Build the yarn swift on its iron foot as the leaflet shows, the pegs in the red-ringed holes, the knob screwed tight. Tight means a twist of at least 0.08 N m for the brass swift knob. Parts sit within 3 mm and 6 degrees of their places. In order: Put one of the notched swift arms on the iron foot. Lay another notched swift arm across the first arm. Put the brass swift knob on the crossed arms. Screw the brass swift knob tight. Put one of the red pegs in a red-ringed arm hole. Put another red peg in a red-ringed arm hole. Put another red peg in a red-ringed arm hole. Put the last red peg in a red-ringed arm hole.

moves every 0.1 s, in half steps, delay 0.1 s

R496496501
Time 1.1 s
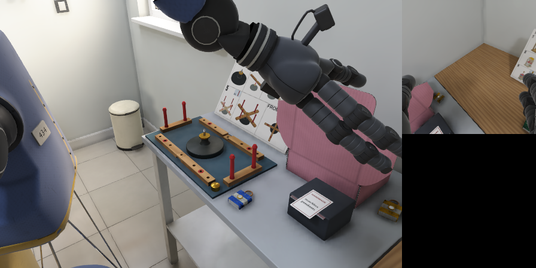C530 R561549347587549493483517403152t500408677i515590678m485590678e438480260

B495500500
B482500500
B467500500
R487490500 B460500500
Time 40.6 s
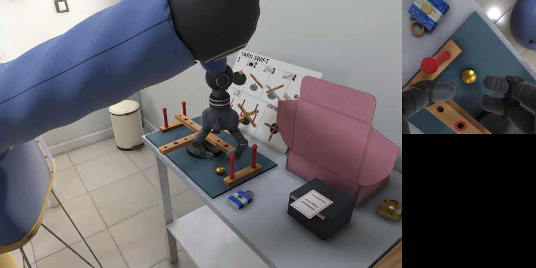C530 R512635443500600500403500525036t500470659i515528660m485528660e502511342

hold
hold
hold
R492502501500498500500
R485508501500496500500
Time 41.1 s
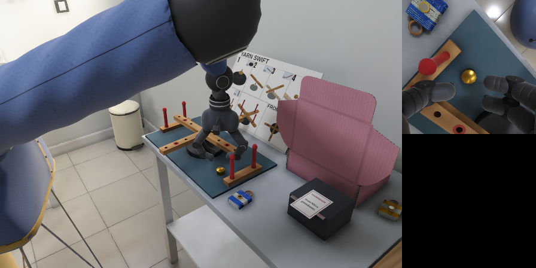C530 R512635443500600500403500525036t500470659i515528660m485528660e502512342

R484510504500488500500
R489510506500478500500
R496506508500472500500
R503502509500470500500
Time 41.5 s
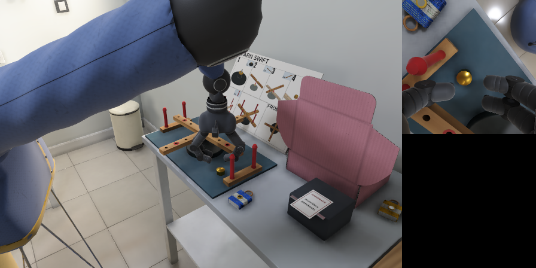C530 R510637444500600500401500516036t500470659i515528660m485528660e503512343

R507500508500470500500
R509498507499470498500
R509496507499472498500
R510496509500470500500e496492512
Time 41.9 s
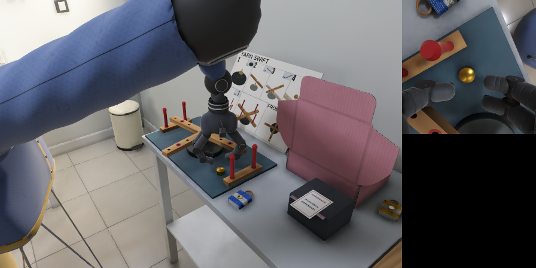C530 R511638445500600500400500495036t500470659i515528660m485528660e503512345

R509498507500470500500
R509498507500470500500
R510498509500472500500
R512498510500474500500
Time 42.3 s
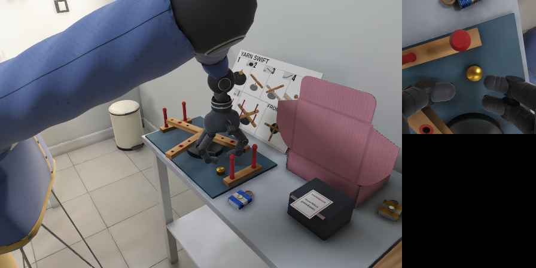C530 R514638447500600500404500471036t500470659i515528660m485528660e502510348

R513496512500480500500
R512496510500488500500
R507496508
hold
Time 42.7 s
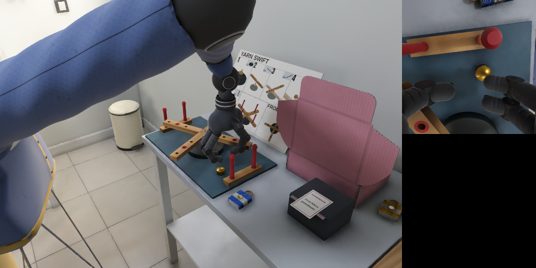C530 R517638449499600500409499459036t500470659i515528660m485528660e502509350

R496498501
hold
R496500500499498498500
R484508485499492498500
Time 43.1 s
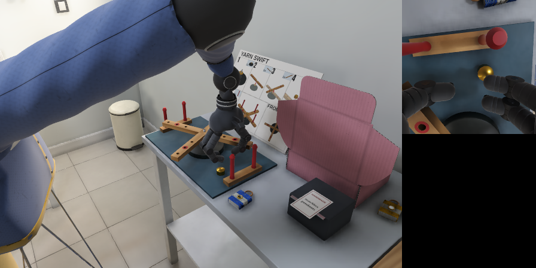C530 R517638449500600500409500459036t500470659i515528660m485528660e502509350

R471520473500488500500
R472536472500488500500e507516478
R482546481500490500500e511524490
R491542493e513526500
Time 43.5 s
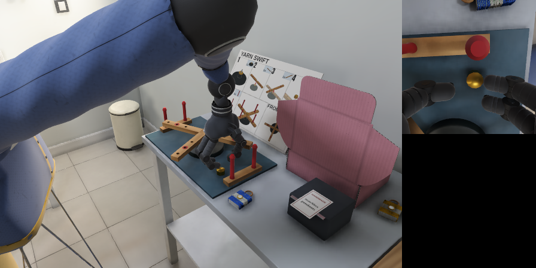C530 R513643444500600500412500452036t500470659i515528660m485528660e503512347

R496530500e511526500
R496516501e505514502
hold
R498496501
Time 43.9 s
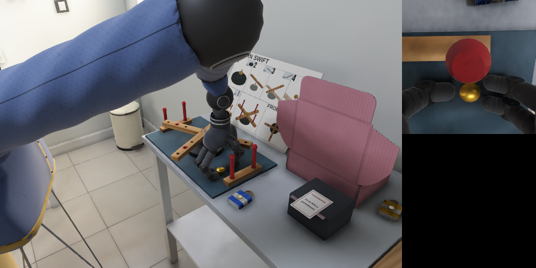C530 R512649443500600500413500451036t500470659i515528660m485528660e504515347

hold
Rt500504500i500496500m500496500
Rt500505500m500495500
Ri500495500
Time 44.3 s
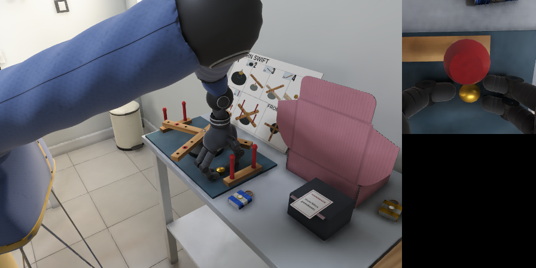C530 R512649443500600500413500451030t500473659i515526660m485526660e504514347

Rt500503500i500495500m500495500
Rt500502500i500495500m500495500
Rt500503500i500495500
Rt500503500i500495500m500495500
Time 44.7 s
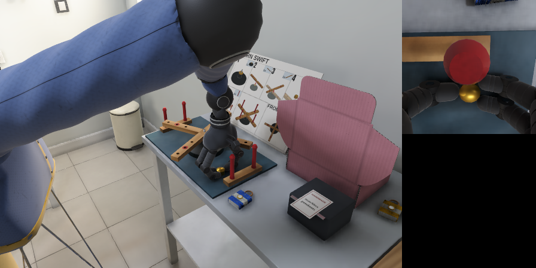C530 R512649443500600500413500451022t500476659i515520660m485520660e504514347

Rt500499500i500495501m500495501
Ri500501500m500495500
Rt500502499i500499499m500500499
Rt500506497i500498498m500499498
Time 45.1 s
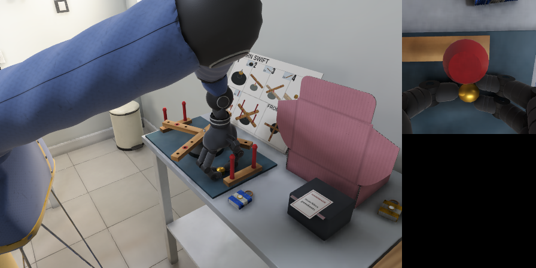C530 R512649443500600500413500451020t500475659i515519660m485517660e504514347

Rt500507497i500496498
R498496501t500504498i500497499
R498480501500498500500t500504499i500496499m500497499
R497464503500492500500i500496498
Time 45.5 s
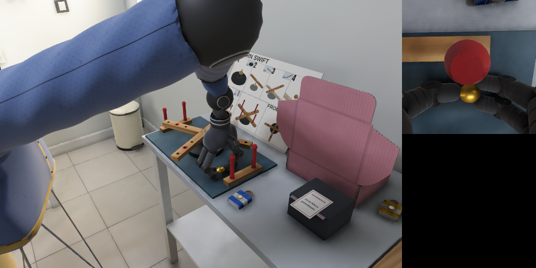C530 R512648443500600500413500450018t500478658i515518660m485518660e503514347

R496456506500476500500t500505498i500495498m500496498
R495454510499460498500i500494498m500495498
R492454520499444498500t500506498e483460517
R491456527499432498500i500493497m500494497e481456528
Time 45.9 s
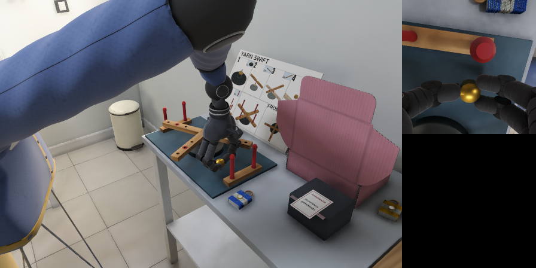C530 R512639445501600500429501429018t500478658i515518660m485518660e500506348

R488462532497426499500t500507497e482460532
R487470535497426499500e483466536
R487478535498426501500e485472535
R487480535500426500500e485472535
